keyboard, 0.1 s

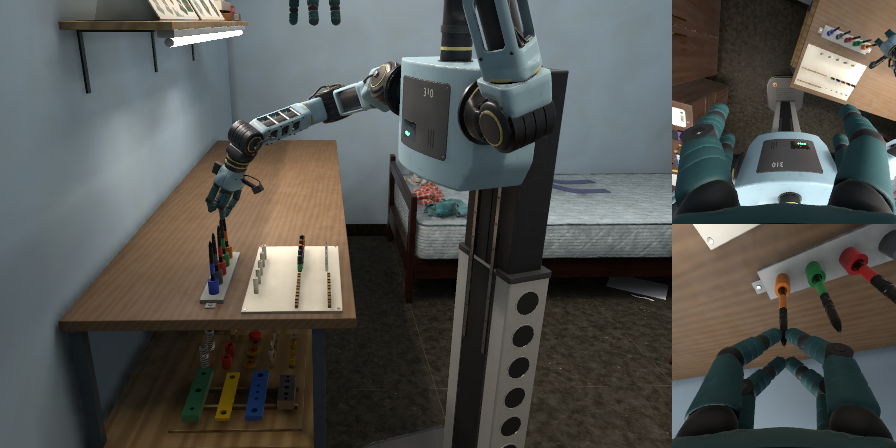R -311 473 1381, -39 91 13, -31 1 -95, 2, tips 18 -10 131, 19 9 131, -19 8 131, -19 -5 131. L -39 -6 1007, 0 100 0, -32 0 95, 112, tips 19 66 131, 19 -66 131, -19 -66 131, -19 66 131. Base. Camera 614, 0 35 94, 100 0 0

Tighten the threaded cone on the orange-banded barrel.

R> d1 r10 s2 q7 z6 thumb 0 -3 0 index 0 3 0 middle 0 3 0 ring 0 -3 0
